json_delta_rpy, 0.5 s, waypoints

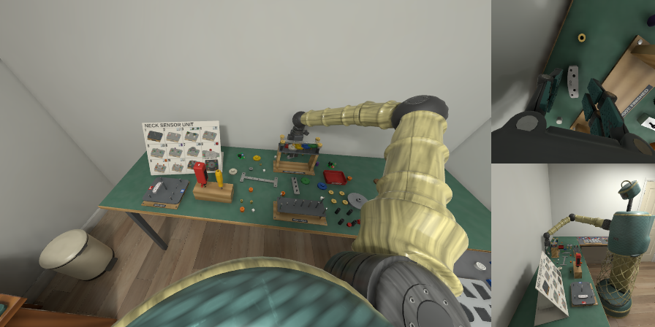R 744 -650 45, -1 0 -100, -94 34 1, 47. Base. Head -24 44. Camera 125 -35 726, 66 -30 -69, -41 -91 0

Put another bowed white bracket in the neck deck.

{"arm": {"position": {"x": -0.4, "y": -0.2, "z": -23.4}, "rotation": {"roll": 0.0, "pitch": 0.1, "yaw": 0.0}}}
